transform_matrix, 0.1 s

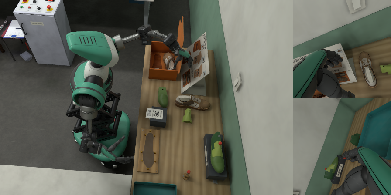R 343 -487 296, 81 58 3, 56 -77 -31, 96, tips 15 -12 123, 21 106 124, 4 106 125, -13 107 122, -28 104 102. L 588 97 347, 3 -18 -98, -94 -34 4, 86, tips 15 4 124, 21 -97 125, 4 -97 125, -13 -98 122, -27 -94 107. Base. Camera 473 -989 1513, -5 57 -82, 99 15 4
right matrix: 0.155 0.560 0.814 0.343 -0.269 -0.768 0.581 -0.487 0.951 -0.309 0.032 0.296; gripper: 0.096; thumb: 0.015 -0.012 0.123; index: 0.021 0.106 0.124; middle: 0.004 0.106 0.125; ring: -0.013 0.107 0.122; little: -0.028 0.104 0.102
left matrix: 0.341 -0.940 0.027 0.588 -0.923 -0.340 -0.181 0.097 0.179 0.037 -0.983 0.347; gripper: 0.086; thumb: 0.015 0.004 0.124; index: 0.021 -0.097 0.125; middle: 0.004 -0.097 0.125; ring: -0.013 -0.098 0.122; little: -0.027 -0.094 0.107
base: 0.000 0.000 0.000

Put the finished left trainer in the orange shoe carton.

right matrix: 0.155 0.561 0.813 0.343 -0.269 -0.768 0.581 -0.487 0.951 -0.308 0.032 0.296
left matrix: 0.592 -0.800 0.093 0.614 -0.767 -0.596 -0.239 0.079 0.247 0.070 -0.966 0.324; little: -0.028 -0.098 0.105
